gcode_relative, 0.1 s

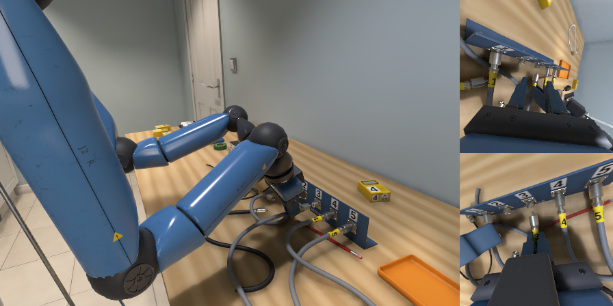R 532 -147 897, 43 11 -89, -19 -96 -21, 10. L 570 -93 943, 21 -73 -66, -13 -69 72, 36. Base. Camera 92 -556 1262, 51 79 -34, 82 -56 -5

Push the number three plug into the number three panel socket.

T1 G91 G1 X0.6 Y0.8 Z0.6 A0.0 B0.6 C0.1 S0.0
